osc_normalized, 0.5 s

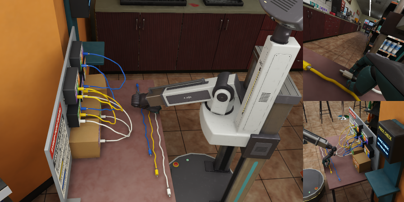R 403 -249 767, -8 -36 -93, -98 -16 14, 22, tips 16 29 122, 24 67 123, 6 67 123, -9 31 79, -18 32 70. Base. Camera 446 1151 2095, -1 -75 -66, -100 -4 6

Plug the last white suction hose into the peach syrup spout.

[-0.002, 0.000, 0.000, 0.000, 0.000, 0.000, 0.80, -0.002, 0.055, 0.005, 0.001, -0.016, -0.001, 0.001, -0.059, -0.002, 0.000, 0.000, 0.000, 0.000, 0.000, 0.000, 0.000, 0.000, 0.000]
